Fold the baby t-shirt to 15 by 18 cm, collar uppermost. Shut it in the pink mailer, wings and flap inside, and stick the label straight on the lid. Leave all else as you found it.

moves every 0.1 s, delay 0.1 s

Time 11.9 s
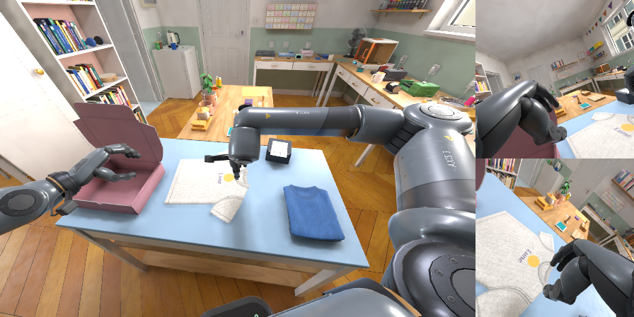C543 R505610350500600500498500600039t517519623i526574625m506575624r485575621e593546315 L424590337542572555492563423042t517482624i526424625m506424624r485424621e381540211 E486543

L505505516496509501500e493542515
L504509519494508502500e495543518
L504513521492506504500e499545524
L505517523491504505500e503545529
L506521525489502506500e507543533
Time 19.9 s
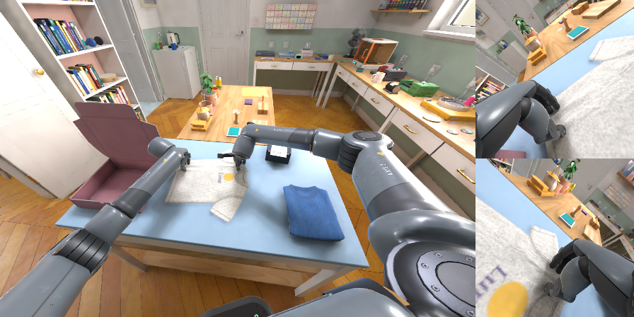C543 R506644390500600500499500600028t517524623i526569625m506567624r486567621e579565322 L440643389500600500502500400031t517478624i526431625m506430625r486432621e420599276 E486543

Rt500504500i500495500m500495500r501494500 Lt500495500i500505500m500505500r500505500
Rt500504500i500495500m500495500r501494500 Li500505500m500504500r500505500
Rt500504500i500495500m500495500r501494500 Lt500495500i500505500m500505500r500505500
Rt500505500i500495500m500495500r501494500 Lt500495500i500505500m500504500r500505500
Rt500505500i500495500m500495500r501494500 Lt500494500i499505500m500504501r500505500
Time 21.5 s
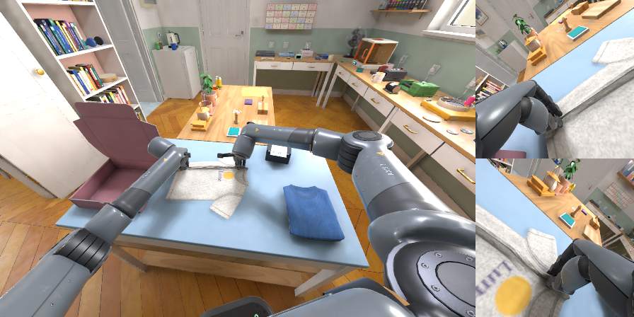C543 R506644390500600500499500600000t516533625i524550625m506551625r487548621e578565322 L440643389500600500502500400000t516463624i524448625m506448625r487452621e420598276 E486543

Rt508547474
hold
hold
hold
hold
hold
hold
hold
L499503500
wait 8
R501499501 L500500500
R502495501 L501496500
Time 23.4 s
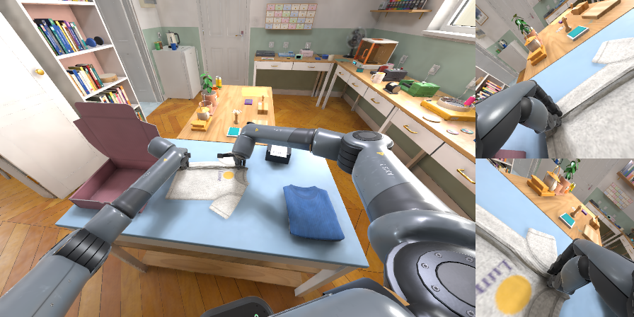C543 R506644390500600500499500600000t516534624i524551625m506552626r487548621e578565322 L440643389500600500502500400000t515461624i524448625m506448625r487452621e420598276 E486543

R503491500 L501492501
R504488500 L502488500
R505486500 L504486499
R505486500 L505485500501500500500
R505486500501500500500 L505485501
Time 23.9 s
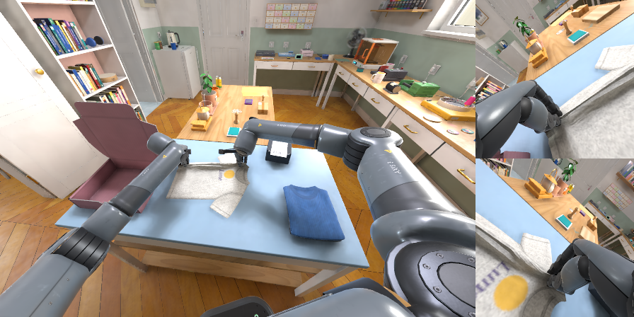C543 R508638390500600500499500600000t516534624i524551625m506552626r487548621e581562321 L441638388500600500502500400000t515460624i524449625m506447625r487452621e420598277 E486543

R506485500 L505485501501500500500
R507484500501500500500 L506484500
R508484500501500500500 L507484499501500500500
R508484500501500500500 L507485500501500500500
R508485500501500500500 L507485500501500500500e498495502
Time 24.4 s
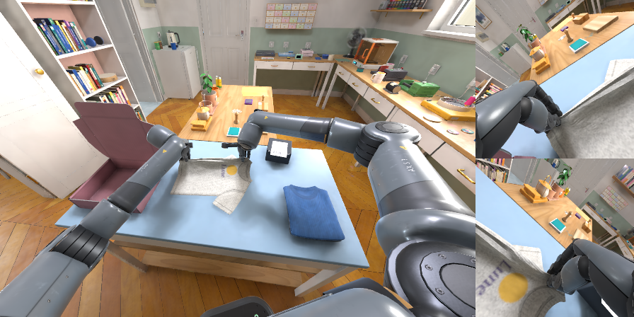C543 R512630390500600502499498600000t516534624i524551625m506552626r487548621e585558320 L445629389500600502502502400000t515460624i524449625m506447625r487452621e420596277 E486543

R508486500501500500500 L507485500501500500500e498494502
R508487500501500500500 L507486500501501500500
R507488500501500500500 L507488501501500500500t509458475
R507489501501500500500 L506490501501500500500
R507491501 L505491500
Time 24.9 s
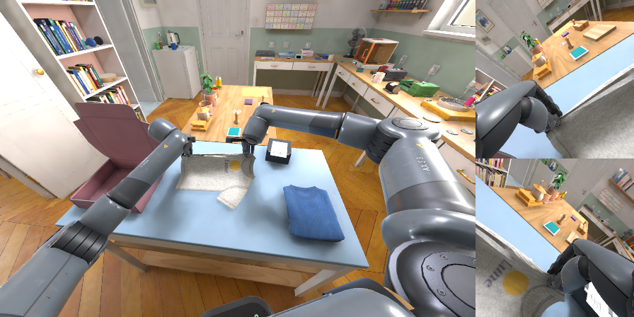C543 R516623390500600504499496600000t516535624i524551625m506552626r487548621e590554318 L449622389500600504502504400000t515460624i524449625m506447625r487452621e420594279 E486543

R506493500 L504493500501500500500
R503496500 L503496500
R501498500
hold
L499500500
hold
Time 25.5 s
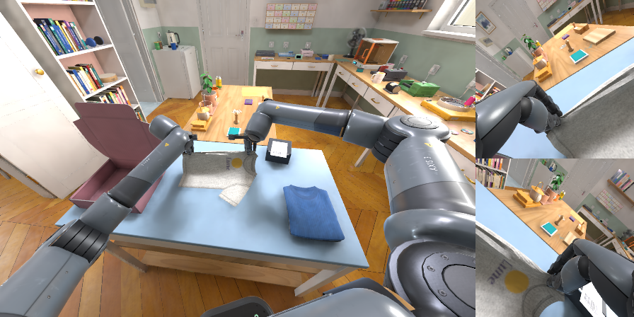C543 R518620390500600505499495600000t516535624i524551625m506552626r487548621e592553317 L450620389500600505502505400000t515460624i524449625m506447625r487452621e420594279 E486543

R500499500501500500500 L499499500
R500495501 L499494501501500501500
R501490502502500500500 L500489502
R501486503502500500500 L500485503502500500500
R500483503502500500500 L500483504503500500500
R500481505503500500500 L499482505503500500500
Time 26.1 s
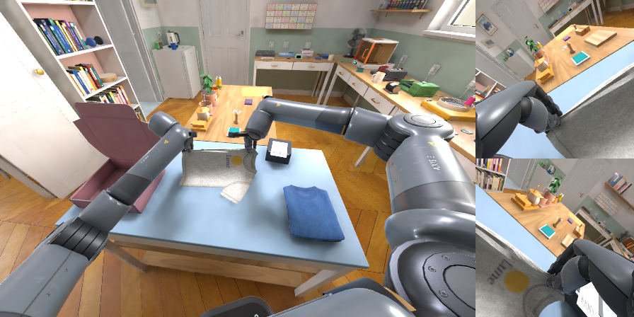C543 R518617391500600507499493600000t516535624i524551625m506552626r487548621e592551316 L450616390500600507502507400000t515460624i524449625m506447625r487452621e420592280 E486543

R500480506503500500500 L499481505503500500500
R500479506503500500500 L500479506503500500500
R500478507504500500500 L500477507504500500500
R500477508504499500500 L500477508504500500500
R500476509504500500500 L499476509504500500500
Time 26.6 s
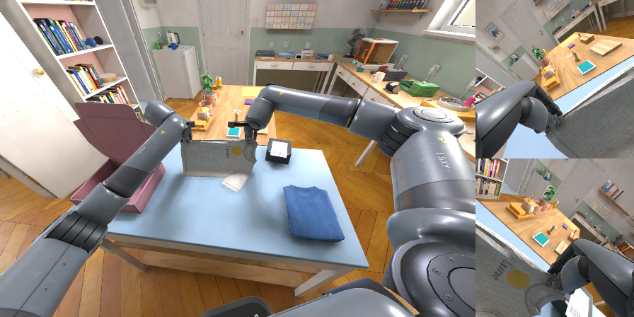C543 R517605395499599513499487599000t516535624i524551625m506552626r487548621e592548316 L450605394500599513502513401000t514460624i524449625m506447625r487452621e420589283 E486543

R500475510504500500500 L499476510504500500500
R500475510504500500500 L500476510504500500500
R501476510504500500500 L500477510504500500500
R501477511504500500500 L500476511504500500500
R500477512505500500500 L500477512505500500500
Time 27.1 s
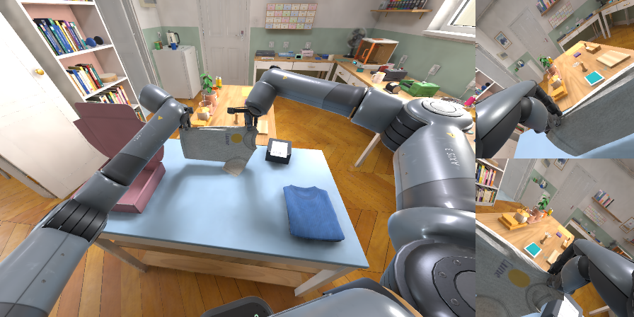C543 R517592400499598520499480598000t516535624i524551625m506552626r487548621e592544316 L450592399500598520502520402000t514460624i524449625m506447625r487452621e422583286 E486543

R500478512505500500500 L499478513505500500500
R500478512504500500500 L499479513504500501500
R500480513504500500500 L499480512504500501500
R500482512504500500500 L500482512504500500500
R499483512504500500500 L500483512504500500500
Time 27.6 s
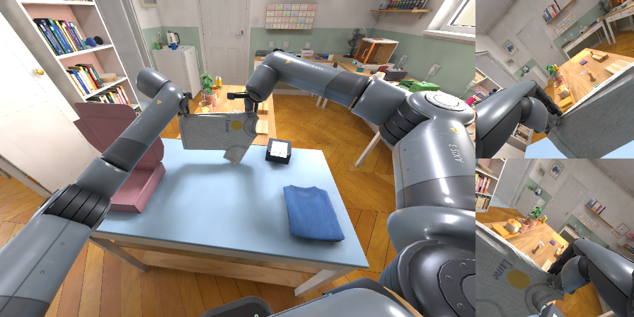C543 R517580408499596528499472596000t516535624i524551625m506552626r487548621e590541317 L450580406499596528502528404000t514459624i524449625m506447625r487452621e425576290 E486543

R500484511503500500500 L500485511503500500500
R500486510503500500500 L499487510503500500500
R500488509503500500500 L500488509503500500500
R500490508 L500490508
R500494505 L500494504501500500500
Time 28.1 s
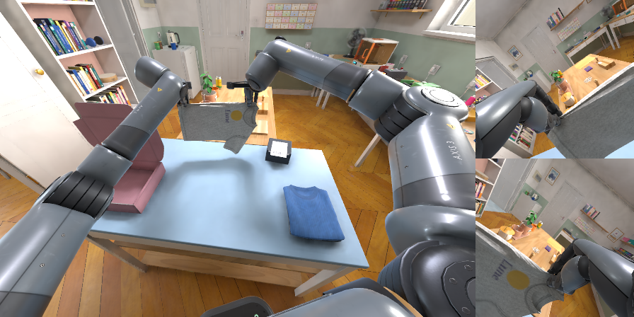C543 R517572414499594533499467594000t516535624i524551625m506552626r487548621e587540318 L450572413499594533502533406000t514459624i524449625m506447625r487452621e428570293 E486543

R500498501501500500500 L500498501
hold
hold
hold
hold
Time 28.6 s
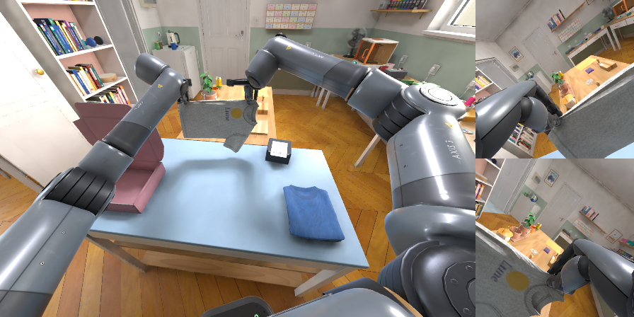C543 R517571415499594534499466594000t516535624i524551625m506552626r487548621e586539318 L450570414499594534502534406000t514459624i524449625m506447625r487452621e429569294 E486543

hold
hold
hold
hold
hold
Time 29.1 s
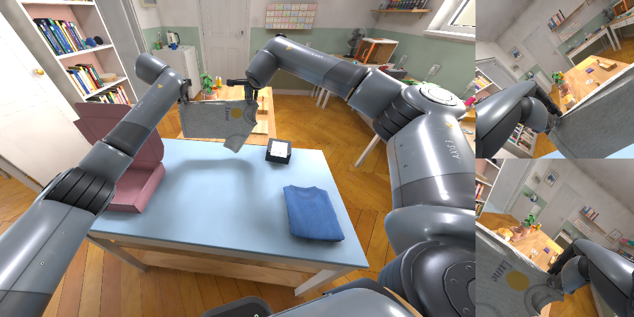C543 R517571415499594534499466594000t516535624i524551625m506552626r487548621e586539318 L450570414499594534502534406000t514459624i524449625m506447625r487452621e429569294 E486543

hold
hold
hold
hold
hold
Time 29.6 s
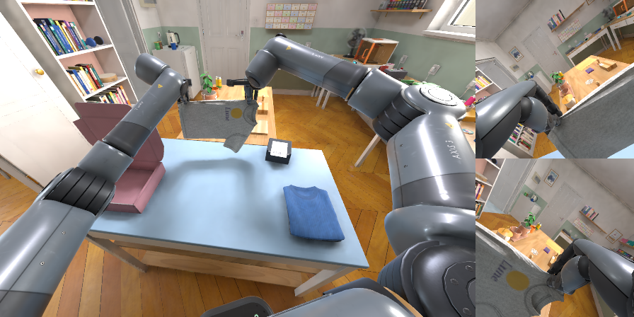C543 R517571415499594534499466594000t516535624i524551625m506552626r487548621e586539318 L450571414499594534502534406000t514459624i524449625m506447625r487452621e429569294 E486543

hold
hold
hold
R500503497 L500503497
R501507494 L499507494
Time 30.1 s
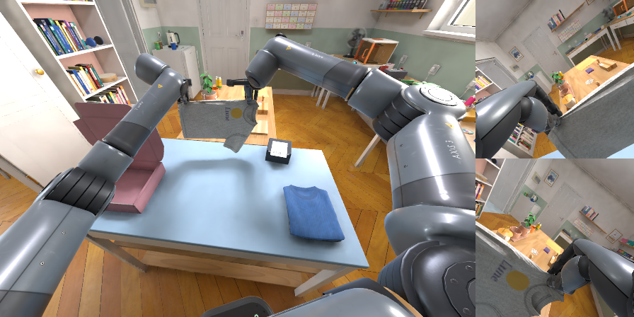C543 R517571415499594534499466594000t516535624i524551625m506552626r487548621e586539318 L450571414499594534502534406000t514459624i524449625m506447625r487452621e429569294 E486543

R501509492 L499509492
R500509491 L499509491
R500510490 L499510490e489511493
R501510490 L499510490
R501511489 L500511489
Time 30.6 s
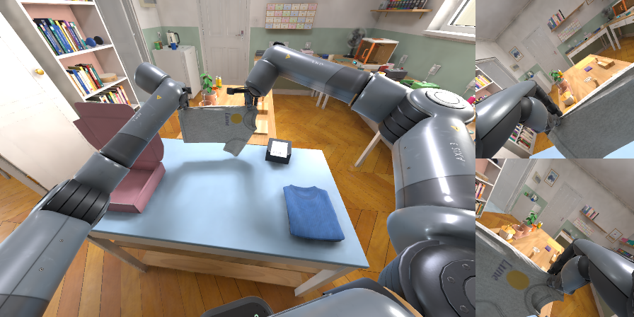C543 R517576410499594535499465594000t516535624i524551625m506552626r487548621e589540317 L450576409499594534502534406000t514459624i524449625m506447625r487452621e425574291 E486543

R500511488 L500510488
R500511486 L499511486
R500511485 L499510485
R501511484 L499511484
R501511484 L499511484
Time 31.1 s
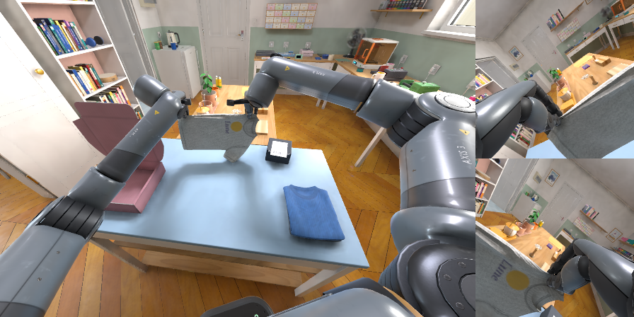C543 R517582403499594535499465594000t516535624i524551625m506552626r487548621e593541315 L450582402500594534501534406000t514459624i524449625m506447625r487452621e420581286 E486543

R501512483 L500511483
R500513482 L500512482500499500500
R501513482 L499513482
R501513482 L499513482500500501500
R501514481 L500514481
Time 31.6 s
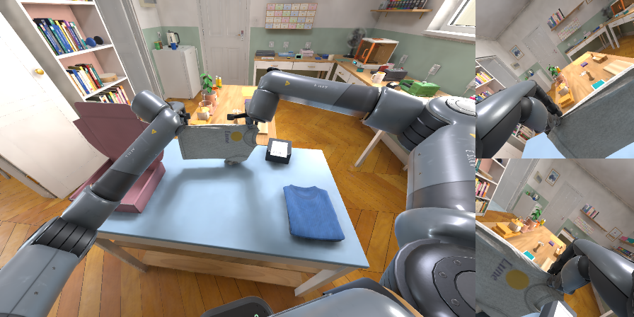C543 R518589394499594535499465594000t516535624i524551625m506552626r487548621e597542312 L450588393500594534502534406000t514459624i524449625m506447625r487452621e416590280 E486543

R501514481501500500500 L500515481501500500500
R500515481 L499515481
R500516481 L499515481e491512483
R501516481 L500516481500500500500e491511482
R501516480501500499500 L500516481
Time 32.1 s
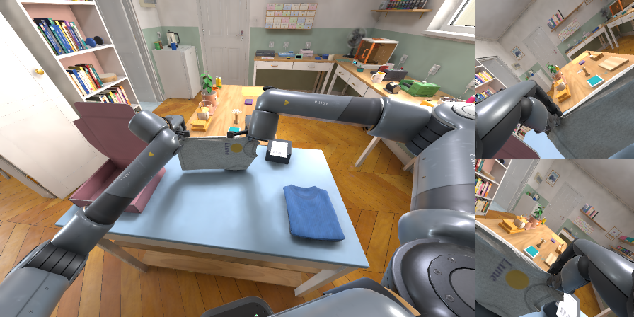C543 R518597383499593536499464593000t516535624i524551625m506552626r487548621e600544310 L451597382500593536502536407000t514459624i524449625m506447625r487452621e412598271 E486543

R501516480 L500516480501500500500
R500516480 L499517480
R501517481500500500500 L499518481
R501517481501500500500 L500517482501500501500
R501517481 L500517482
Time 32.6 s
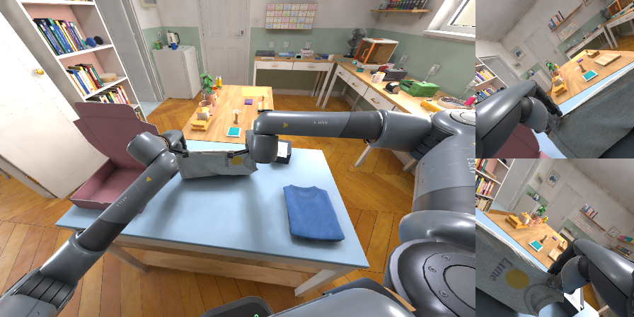C543 R518606373499593537499463593000t516535624i524551625m506552626r487548621e602546309 L451606372500593537502537407000t514459624i524449625m506447625r487452621e409605260 E486543

R501517481502500500500 L500517481501500500500
R500517482 L499518482502500500500
R500518482502500500500 L499518482
R501517483 L499518483501499501500
R501517483501500500500 L500517483502500500500
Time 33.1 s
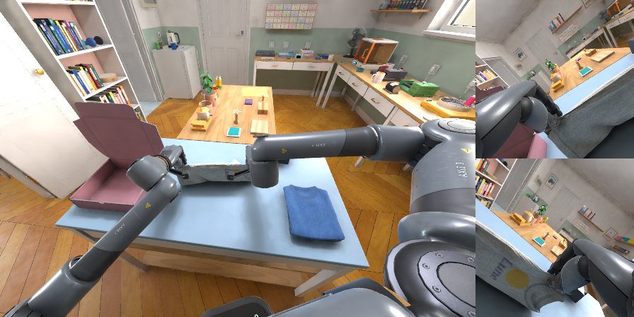C543 R518616363499592540499460592000t516535624i524551625m506552626r487548621e602550309 L451615362500592540502540408000t514459624i524449625m506447625r487452621e408611248 E486543

R501517483502500500500 L500517484502500500500
R500517483e496505504 L499517484e498505479
R499516484501500500500e486488510 L499517484501500501500e498504479
R499516484502500500500e473470517 L499517485502500501500e500505479
R501514485502500499500e462463520 L499516485502500500500
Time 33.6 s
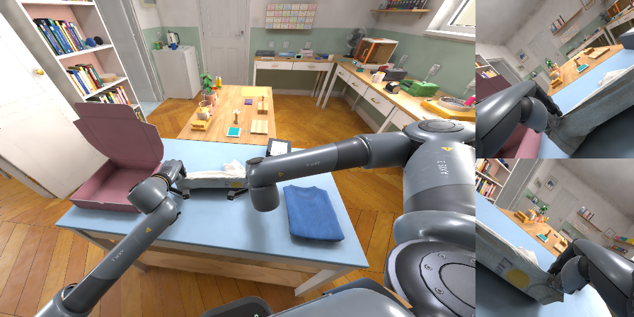C543 R518625354499590543499457590000t516535624i524551625m506552626r487548621e599552311 L451624353499591543501543410000t514459624i524449625m506447625r487452621e407615236 E486543

R502513486502500499500e459467518 L499515485502500500500
R503514486502500499500e459476515 L499514486503500500500
R503514486502501499500e460486513 L500514486503500500500
R502512486502501499500e464492511 L499513487502500500500
R502512487503500499500e467498509 L499512488502500500500
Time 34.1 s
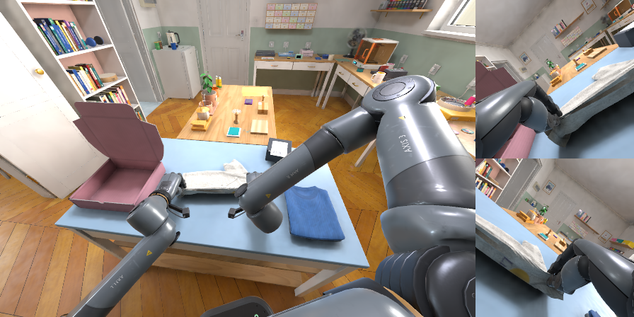C543 R518632346499588547499453588000t516535624i524551625m506552626r487548621e579537320 L451631345500588547502547412000t514459624i524449625m506447625r487452621e409617224 E486543

R502512488e471502507 L499512488503499501500
R501510489502500500500e475506505 L499511489
R501509489502500500500e477508504 L499510490502500500500
R501510489502500499500e479508504 L499510491502500500500
R500509490e482508503 L499509491502500500500
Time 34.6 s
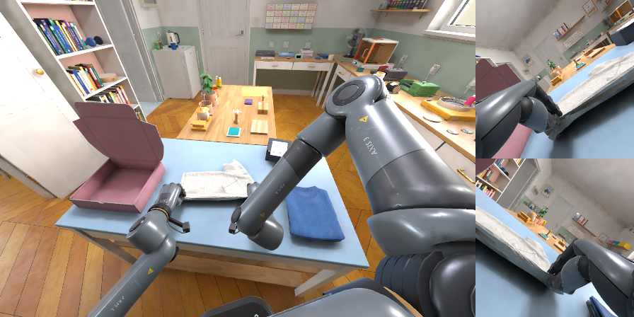C543 R518637340499586551499449586000t516535624i524551625m506552626r487548621e563538324 L451637339499586550502550414000t514459624i524449625m506447625r487452621e411619215 E486543

R501508491501500500500e485509502 L499508492502500501500
L499505495
R501502498 L499503499500500500500
L499501501
hold
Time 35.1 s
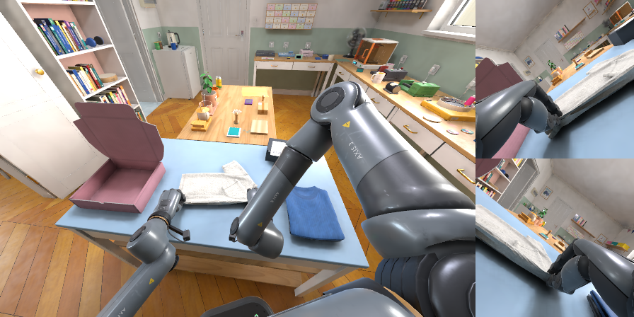C543 R518640338498585552498448585000t516535624i524551625m506552626r487548621e557541325 L452640336499585552502552415000t514459624i524449625m506447625r487452621e414620209 E486543

hold
R501500497e497499500 L499500498
R501500495498501499500e493497499 L499500496499500500500
R500500493497501499500e493495499 L499500494497500500500
R500500491497500500500e492495499 L499500493497500500500
R501500490496500500500e494493499 L499500492497500501500
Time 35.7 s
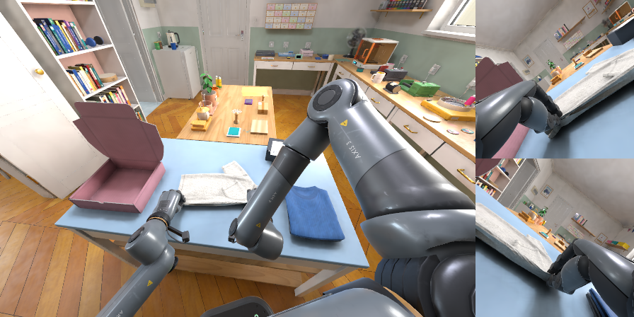C543 R518640336499586551499449586000t516535624i524551625m506552626r487548621e555539325 L452639334500586550502550414000t514459624i524449625m506447625r487452621e413619209 E486543

R501500490496500499500e494493499 L500500491496500501500
R501500490496500499500e492494498 L500500490496500500500
R501500489496500500500e493495498 L499500490496500500500
R500500490496500500500 L499501491496500500500
R501501490496500499500 L499500493497500500500
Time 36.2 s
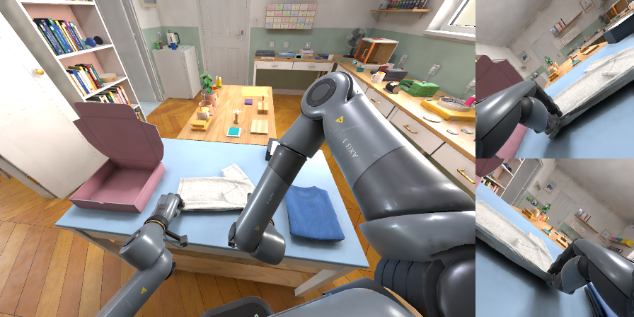C543 R519640331499589545499455589000t516535624i524551625m506552626r487548621e550536324 L452640329499589545502545411000t514459624i524449625m506447625r487452621e410617206 E486543

R501500492497500500500 L499500494497500500500
R500500493497500500500 L499500495
L499501497
L499501499499500501500
hold
